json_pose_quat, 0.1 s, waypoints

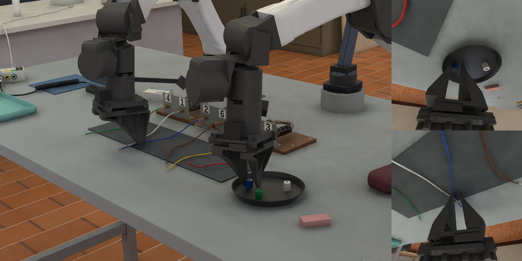R 462 -197 837, 8 -2 -100, 33 94 1, 16. L 492 117 837, 16 8 -98, -29 96 3, 21. Camera 1302 758 1293, -68 -65 -33, -68 73 -4
{"right": {"position": [0.462, -0.197, 0.837], "rotation": [0.039, 0.168, 0.985, -0.002], "gripper": 0.016}, "left": {"position": [0.492, 0.117, 0.837], "rotation": [0.085, -0.143, 0.986, 0.028], "gripper": 0.021}}

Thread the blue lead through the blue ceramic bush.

{"right": {"rotation": [0.036, 0.170, 0.985, -0.006], "gripper": 0.014}, "left": {"position": [0.493, 0.116, 0.837], "rotation": [0.084, -0.143, 0.986, 0.029], "gripper": 0.015}}
